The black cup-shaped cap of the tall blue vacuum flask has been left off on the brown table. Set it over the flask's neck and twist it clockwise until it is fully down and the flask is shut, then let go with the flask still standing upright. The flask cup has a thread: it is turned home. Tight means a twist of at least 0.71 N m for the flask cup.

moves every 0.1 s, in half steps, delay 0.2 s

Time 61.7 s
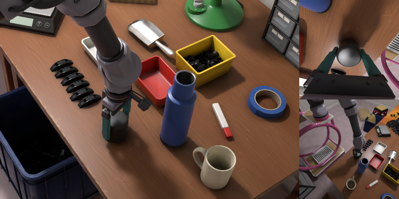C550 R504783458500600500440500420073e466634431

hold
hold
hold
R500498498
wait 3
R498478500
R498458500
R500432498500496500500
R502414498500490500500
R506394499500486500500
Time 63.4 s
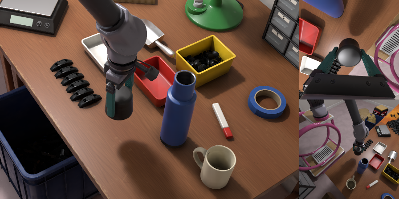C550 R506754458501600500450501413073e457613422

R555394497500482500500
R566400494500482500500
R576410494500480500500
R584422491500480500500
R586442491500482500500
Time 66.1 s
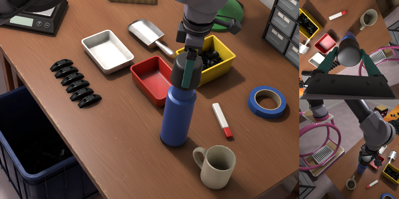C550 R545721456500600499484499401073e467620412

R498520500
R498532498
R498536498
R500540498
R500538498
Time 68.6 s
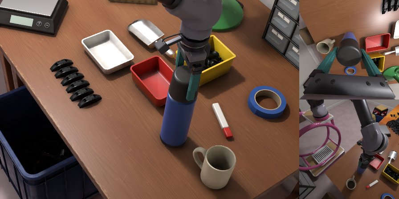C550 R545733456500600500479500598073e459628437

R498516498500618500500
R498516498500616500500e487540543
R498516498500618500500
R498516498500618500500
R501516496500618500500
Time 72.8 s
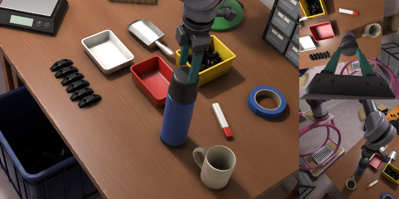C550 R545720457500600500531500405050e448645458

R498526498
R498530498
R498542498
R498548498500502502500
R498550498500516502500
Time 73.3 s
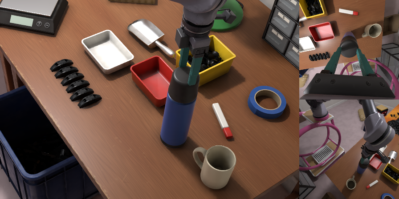C550 R545722457501600500531500405050e449646458

R496550497500530500500
R496550497500534500500
R498550498500530502500
R498550498500526502500
R498550498500524500500
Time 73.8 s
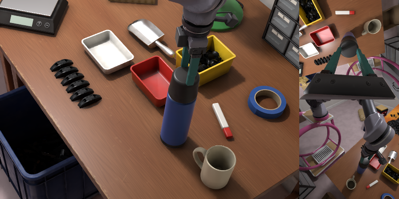C550 R545722457501600500514500401050e449648459

R496550497500520500500
R496550497500520502500
R496550497500518502500
R496550497500518502500
R496550497500518502500
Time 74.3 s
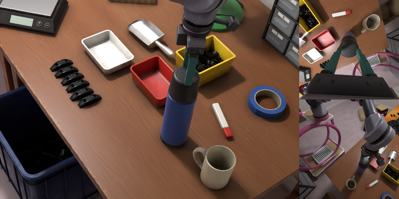C550 R545722457501600500500500400050e449650459

R496550497500518502500
R496550497500516500500
R496550497500516500500
R496550497500516502500
R496550497500516502500e502538511
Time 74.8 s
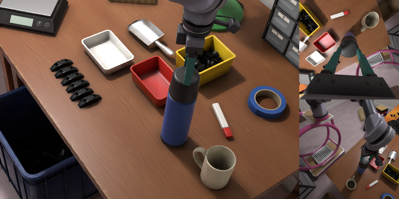C550 R545722457501600500491500400050e449650460

R496550497500514502500
hold
hold
R494534497
R494518497500508502530
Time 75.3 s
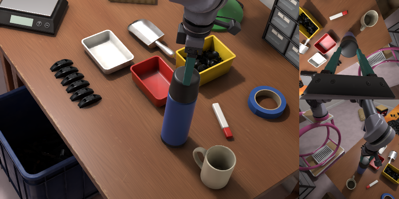C550 R546722457501600500486500401050e449652460

R494492497
R492466497
R489432492
R483416489
R478426488
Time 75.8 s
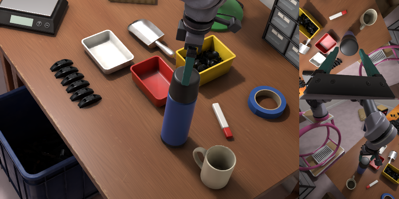C550 R545718457500600500484500401080e448650460

R474444488500500500500
R478460488
R482472489
R487484492
R493490493
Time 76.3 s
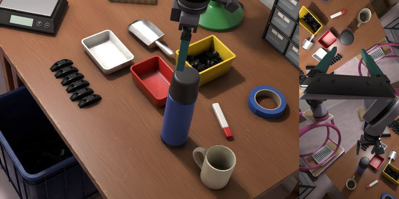C550 R540703454500600500483500401080e443639460

hold
hold
hold
hold
hold
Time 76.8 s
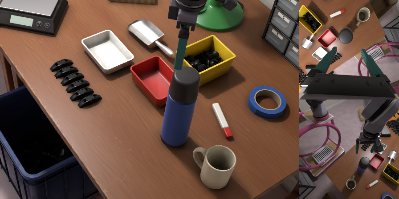C550 R538702453500600500483500401080e442637460

hold
hold
hold
hold
hold
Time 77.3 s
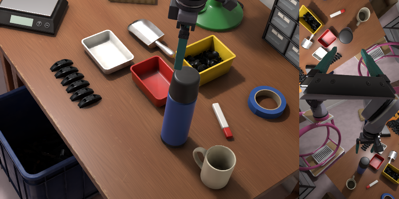C550 R538702453500600500483500401080e442637460

done
